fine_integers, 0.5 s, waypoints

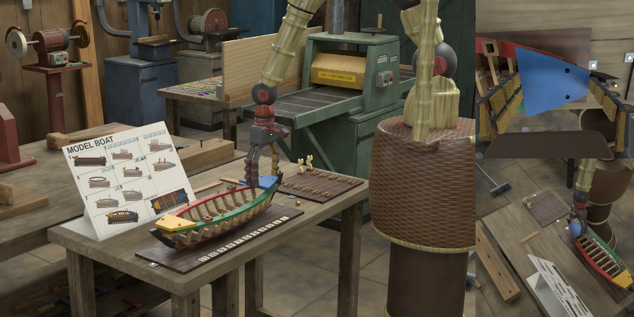R 462 272 112, 0 0 -100, 2 -100 0, 104. Camera -837 1945 828, 62 -73 -29, -77 -64 0
46196,27173,11228,31412,249,59,10398

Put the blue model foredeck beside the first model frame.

46121,27182,10004,31433,249,93,9502
